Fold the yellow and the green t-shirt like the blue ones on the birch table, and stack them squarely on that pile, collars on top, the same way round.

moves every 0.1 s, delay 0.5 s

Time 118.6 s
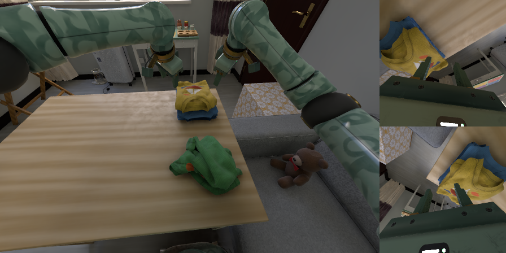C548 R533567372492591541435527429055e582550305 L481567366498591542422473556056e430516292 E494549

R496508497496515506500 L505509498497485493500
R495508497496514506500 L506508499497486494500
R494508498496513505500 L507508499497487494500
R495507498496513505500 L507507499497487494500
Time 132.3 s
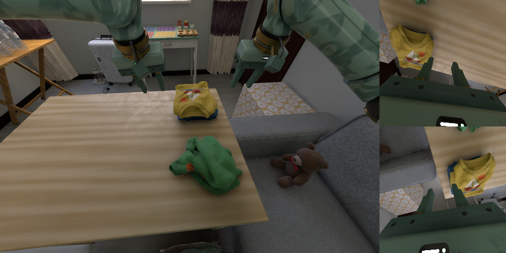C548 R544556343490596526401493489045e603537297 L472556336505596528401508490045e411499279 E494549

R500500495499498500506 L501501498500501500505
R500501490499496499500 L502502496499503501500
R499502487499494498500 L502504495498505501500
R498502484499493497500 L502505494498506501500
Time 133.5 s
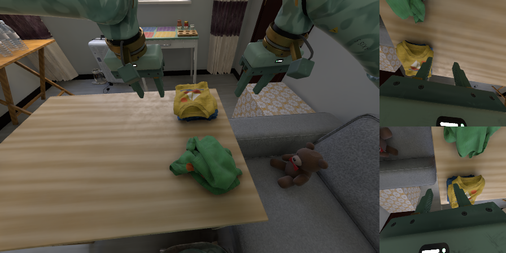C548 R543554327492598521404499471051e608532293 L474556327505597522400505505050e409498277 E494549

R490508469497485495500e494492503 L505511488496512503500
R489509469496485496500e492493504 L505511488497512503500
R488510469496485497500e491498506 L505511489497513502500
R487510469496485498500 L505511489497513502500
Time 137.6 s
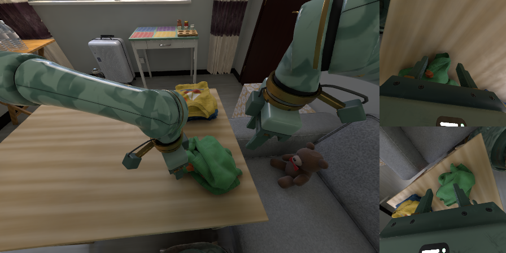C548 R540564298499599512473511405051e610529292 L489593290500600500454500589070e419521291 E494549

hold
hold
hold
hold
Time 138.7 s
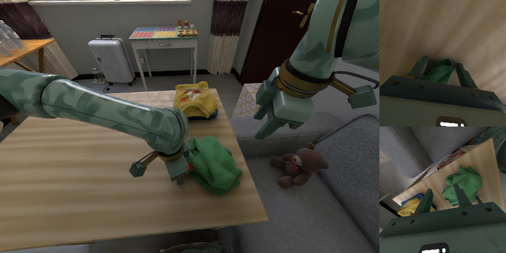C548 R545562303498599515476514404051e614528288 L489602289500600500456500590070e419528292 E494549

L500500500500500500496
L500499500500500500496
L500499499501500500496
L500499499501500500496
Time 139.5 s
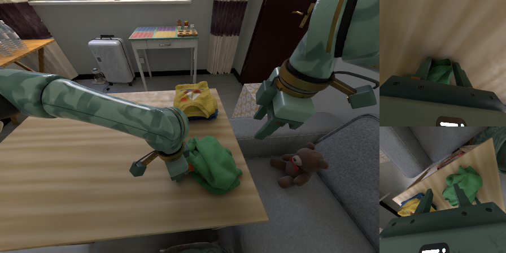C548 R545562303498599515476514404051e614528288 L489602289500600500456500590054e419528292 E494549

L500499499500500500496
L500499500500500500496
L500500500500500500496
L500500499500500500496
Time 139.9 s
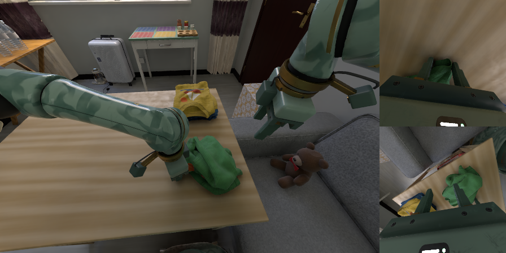C548 R545562303498599515476514404051e614528288 L489602289500600500456500590046e419527292 E494549

L500499499500500500496
L500499500500500500496
L500499500500500500496
L500500499500500500496
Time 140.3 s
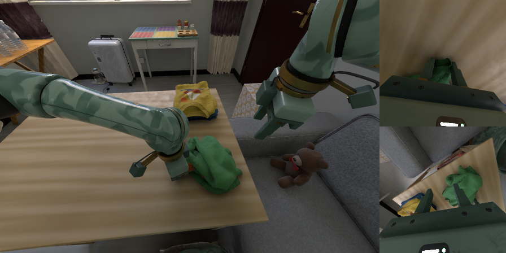C548 R545562303498599515476514404051e614528288 L489602289500600500456500590038e419527292 E494549

L500500499500500500496
L500500499500500500496
L500499500500500500496
L500499500500500500496
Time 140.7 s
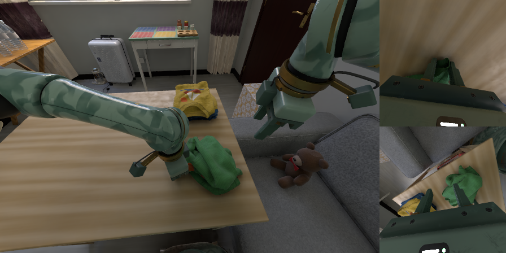C548 R545562303498599515476514404051e614528288 L489602289500600500456500590030e419527292 E494549

L500499500500500500496
L500500499500500500496
L500500499500500500496
L500500499500500500496
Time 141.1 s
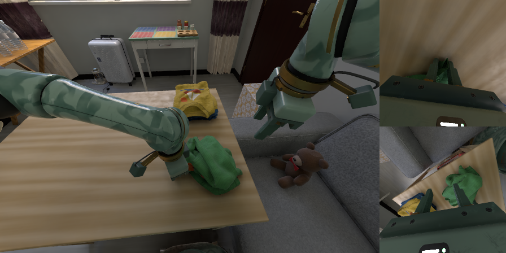C548 R545562303498599515476514404051e614528288 L489602289500600500456500590023e419527292 E494549

L500499500500500500497
L500499500500500500497
hold
L500500499501500500497
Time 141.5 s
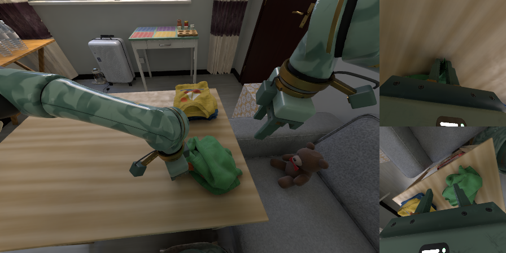C548 R545562303498599515476514404051e614528288 L489602289500600500456500590015e419527292 E494549

hold
L500500499500500500500
hold
hold
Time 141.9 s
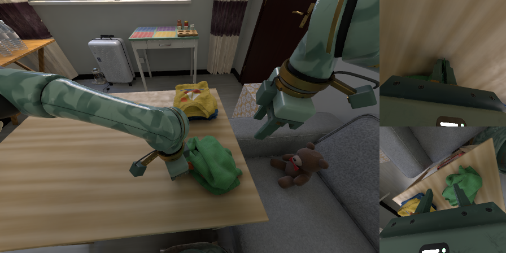C548 R545562303498599515476514404051e614528288 L489602289500600500456500590007e419527292 E494549

L500499500500500500505
hold
hold
hold
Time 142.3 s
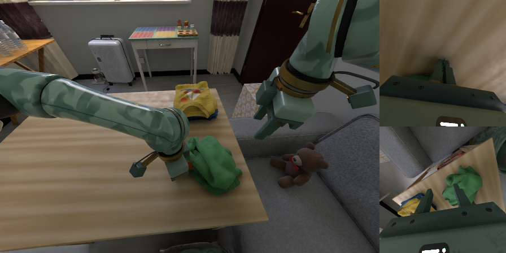C548 R545562303498599515476514404051e614528288 L489602289500600500456500590005e419527292 E494549

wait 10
L499494500501500500490
L499488500502501500500
L499482501
L498479502502501501500
L498476503503502501500
L498473502503502501500
L498469502504502501500
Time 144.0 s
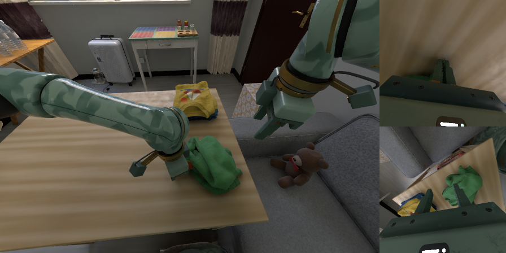C548 R545562303498599515476514404051e614528288 L489601289500600500456500590005e419527292 E494549

L497466503504502500500
L497464504504503500500
L496462505504503501500
L496459506506503502500
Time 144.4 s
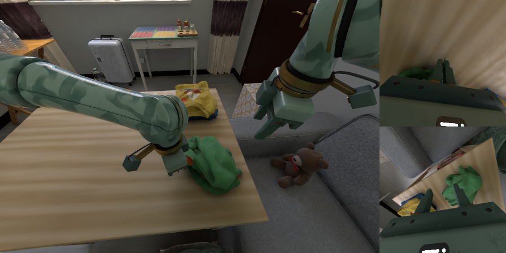C548 R545562303498599515476514404051e614528288 L488593290499600504458496591005e418520291 E494549

L496457507507503502500
L496455507509504502500
L495454508510504502500e497475483
L495452509512504503500e496477483
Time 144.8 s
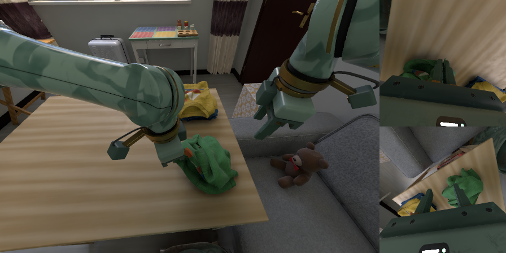C548 R545562303498599515476514404051e614528288 L487579292499600509461491592005e417510287 E494549

L494452510512504503500e497478482
L494451511513504504500
L494450511513504504500
L494450511513505503500
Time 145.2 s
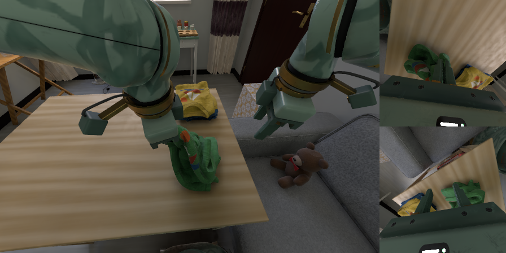C548 R545562303498599515476514404051e614528288 L485562295498598519466481592004e415498281 E494549

L493451512512505503500
L493451513513504503500
L493452512513503503500
L493453511513503503500
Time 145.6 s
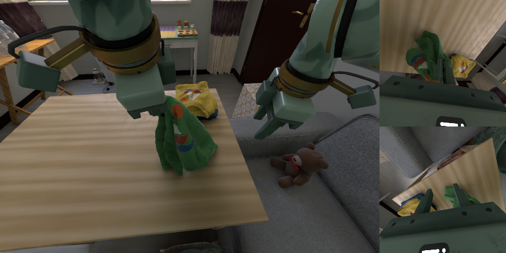C548 R545562303498599515476514404051e614528288 L483539300495592538474462589004e414487271 E494549

L492454512512502503500e500493492
L492456512512501503500e501499499
L493458511512501503500e502500502
L493460511512501503500
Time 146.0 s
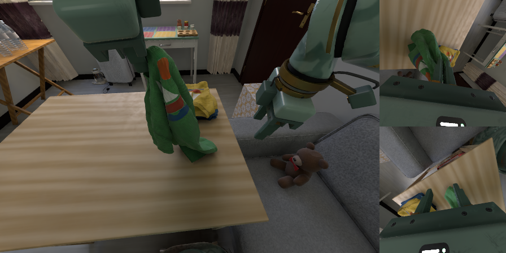C548 R545562303498599515476514404051e615528288 L480521305494585552481448583004e413482265 E494549

L493461510511501503500
L493464509510501503500
L494467510509501502500
L494470509508501502500
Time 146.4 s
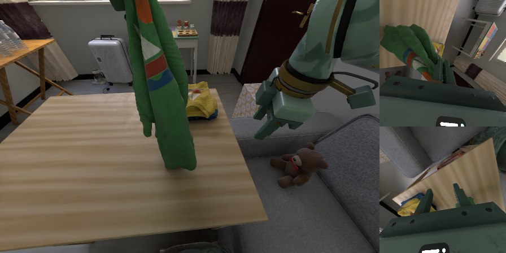C548 R545562303498599515476514404051e614529288 L477502310493575566486434574004e412479262 E494549

L494473507508501502500
L495476506507501502500
L495479506506501501500
L496482505505501501500
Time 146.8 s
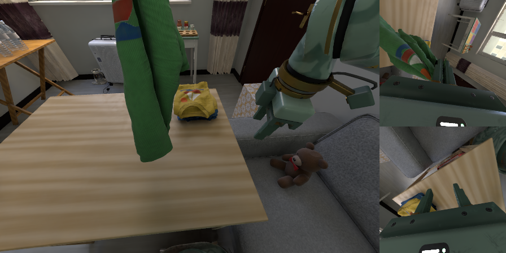C548 R545562303498599515476514404051e614529288 L474487315491564577490423563004e413478261 E494549

L497486504505500501500
L499491502e502503504
hold
hold
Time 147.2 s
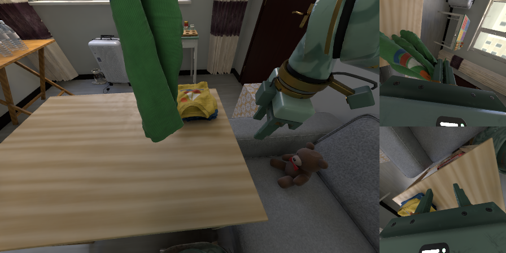C548 R545562303498599515476514404051e614529288 L472475318491555583493417555004e414478261 E494549

hold
L500499498
hold
hold
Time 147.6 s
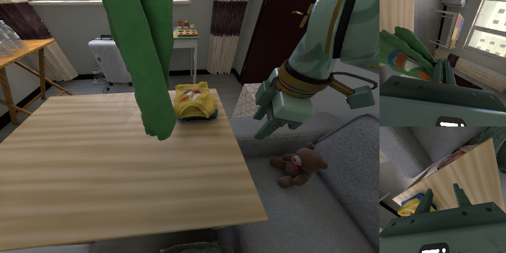C548 R545562303498599515476514404051e614529288 L470469320490550586495413550004e415478262 E494549

hold
hold
E500498
E506483
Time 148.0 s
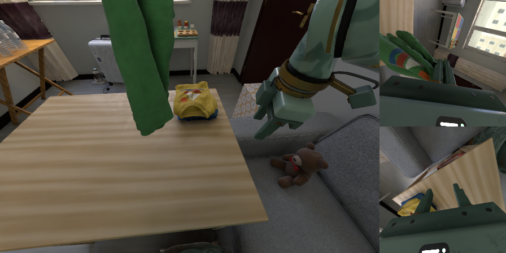C548 R545562303498599515476514404051e614528288 L470469320490550586495413550004e415478262 E494549

E518455
E531423
E539403
E538404
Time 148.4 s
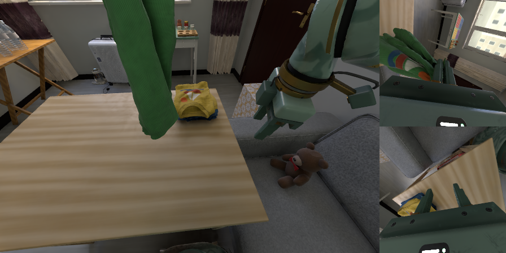C548 R545562303498599515476514404051e614528288 L470469320490550586495413550004e415478262 E494549

E528428
hold
hold
hold
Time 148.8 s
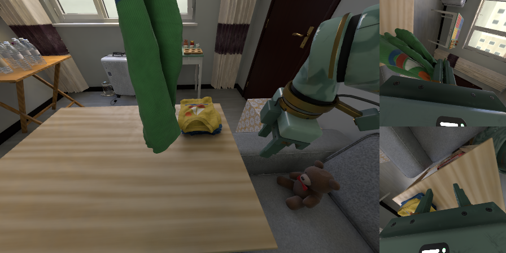C537 R551566297499599515469514406051e619533277 L477473320497550587498413550004e417483266 E499538

hold
hold
hold
hold
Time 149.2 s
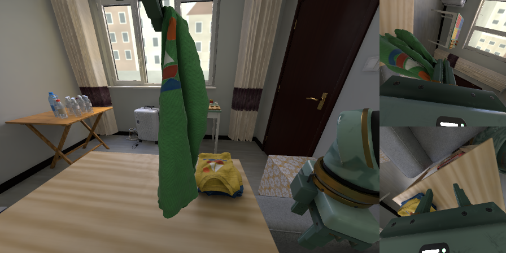C521 R558573289501599515459514410051e623539262 L488480320506550586504413550004e422489274 E505521

hold
hold
hold
hold
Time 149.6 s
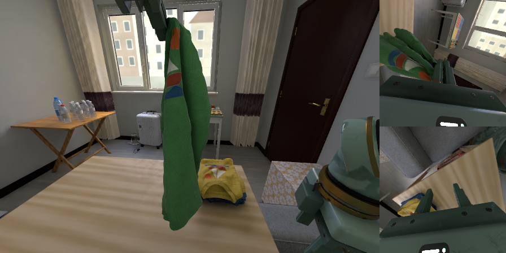C520 R559573289501599515458514410051e624540261 L488481320507550586504413550004e423490274 E506520

hold
hold
hold
hold
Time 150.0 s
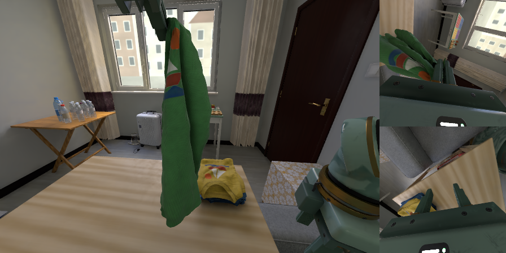C520 R559573289501599515458514410051e624540261 L488481320507550586504413550004e423490274 E506520

hold
hold
hold
hold
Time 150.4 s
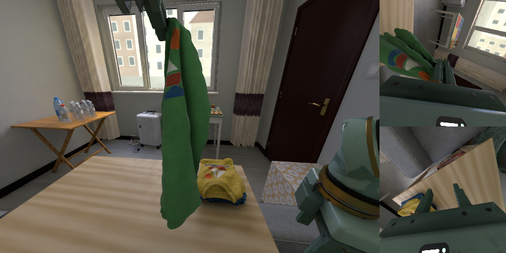C520 R559573289501599515458514410051e624540261 L488481320507550586504413550004e423490274 E506520

B499505500
B498513500
B497524500
B495533500
B494541500
B493548500
B492554500
B491559500
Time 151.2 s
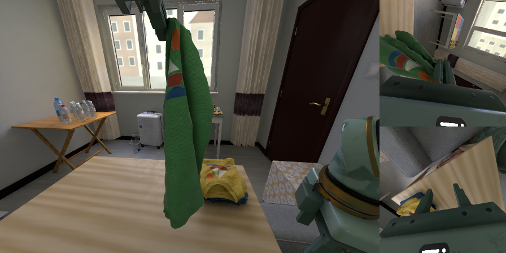C520 R558573289501599515458514410051e624540261 L489481320507550586504413550004e423490274 E506520

B491561501
B491562501
B491561500
B491559500
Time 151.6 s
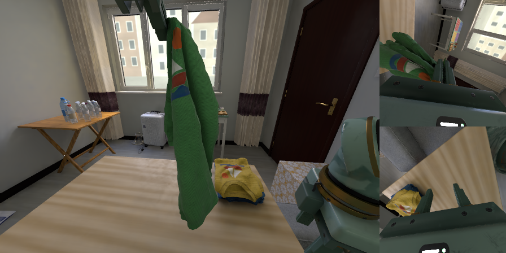C520 R558573289501599515458514410051e626540261 L488481320507550586504413550004e425490274 E506520

B492555500
B493549501
B494542500
B495534500
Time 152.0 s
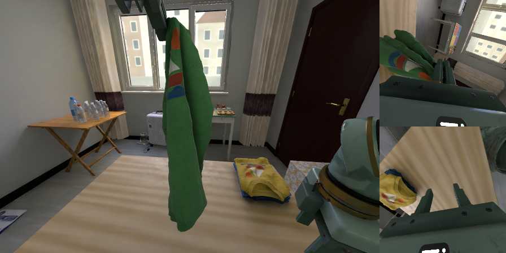C520 R559573289501599515458514410051e624540261 L488481320507550586504413550004e423490274 E506520

B496525500
B498515500
hold
hold
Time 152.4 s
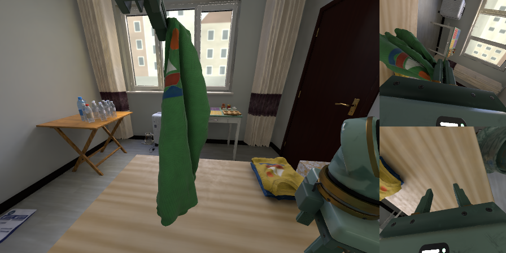C520 R559573289501599515458514410051e626540261 L488481320507550586504413550004e425490274 E506520

hold
R500499499
hold
hold
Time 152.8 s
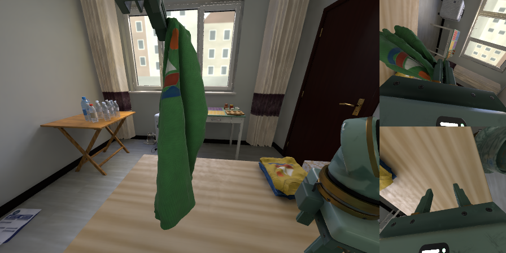C520 R559573289501599515458514410051e624540261 L488481320507550586504413550004e423490274 E506520

hold
hold
hold
hold
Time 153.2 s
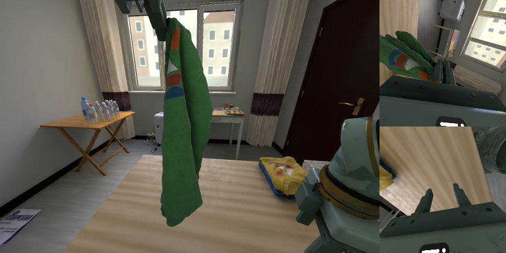C520 R559573289501599515458514410051e624540261 L488481320507550586504413550004e423490274 E506520

E499506
E494526
E486554
E480576
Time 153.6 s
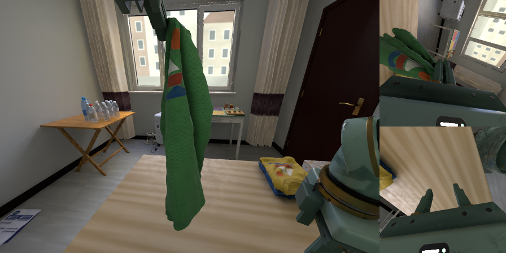C520 R559573289501599515458514410051e624540261 L488481320507550586504413550004e423490274 E506520

E479578
E484558
hold
hold
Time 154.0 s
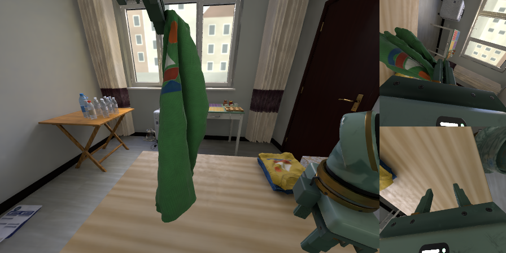C523 R558572290501599515459514410051e623539262 L487479320506550586504413550004e422489273 E505523

hold
hold
hold
hold
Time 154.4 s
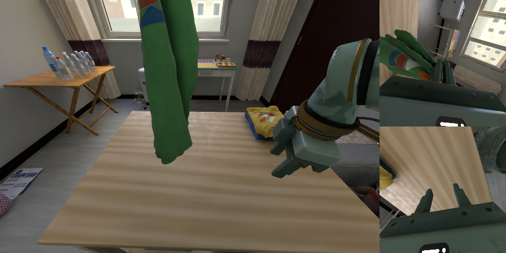C539 R553565296500599515466514407051e620532273 L480473321499550587500413550004e419482269 E500540

hold
hold
hold
hold
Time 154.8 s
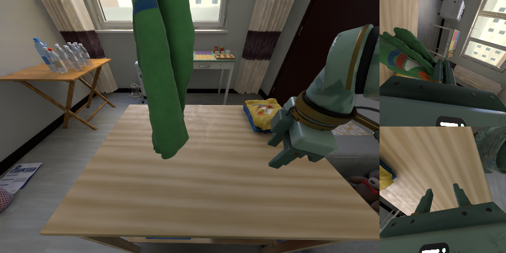C541 R552565297500599515467514407051e620531275 L479472321499550587499413550004e418481269 E500541

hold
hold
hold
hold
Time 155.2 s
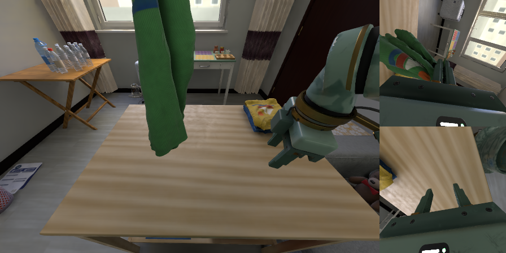C541 R552565297500599515467514407051e620531275 L479472321499550587499413550004e418481269 E500541

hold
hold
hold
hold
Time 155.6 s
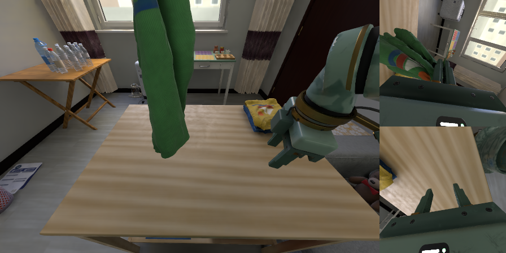C541 R552565297500599515467514407051e620531275 L479472321499550587499413550004e418481269 E500541

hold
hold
L503499511
L505499523501500500500
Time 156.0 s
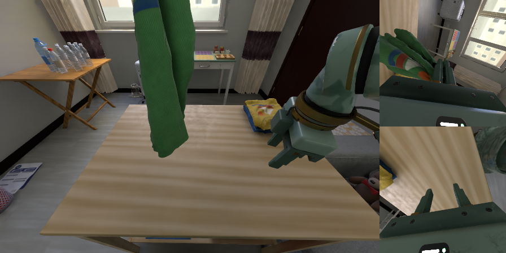C541 R552565297500599515467514407051e620531275 L479472321499550587499413550004e418481269 E500541

L507501531
L507500531502500500500
L507499531
L508499532503500500500
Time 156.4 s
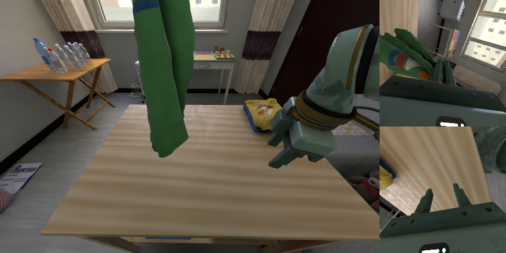C541 R552564297500599515467514407051e620531275 L480472323499550587499413550004e419482270 E500541

L509500534
L509500536503500500500
L509500536503500500500
L510500537503500500500
